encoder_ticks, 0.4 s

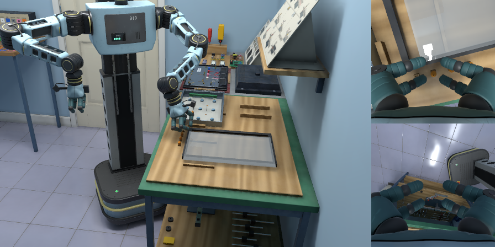R joints 84 76 -101 125 -102 77 65, 373 -291 110, -1 -1 -100, -97 26 0, 28, tips 19 -22 109, 19 22 109, -19 23 109, -19 -23 109. L joints 72 17 -95 69 -127 80 15, 580 129 44, 28 29 -92, 71 -71 -1, 21, tips 19 19 109, 19 -19 109, -19 -19 109, -19 19 109. Torso joints 735. Base. Camera 1775 -388 777, -81 35 -47, 38 92 2
3001,2914,894,3471,889,2929,2792,28,19,-22,109,19,22,109,-19,23,109,-19,-23,109,2863,2239,967,2832,605,2956,2221,21,19,19,109,19,-19,109,-19,-19,109,-19,19,109,735,0,0,2048

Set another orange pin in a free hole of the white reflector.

3001,2915,894,3471,889,2928,2791,29,19,-22,109,19,22,109,-19,23,109,-19,-23,109,2859,2241,964,2835,598,2948,2225,21,19,18,109,19,-18,109,-19,-18,109,-19,18,109,735,0,0,2048
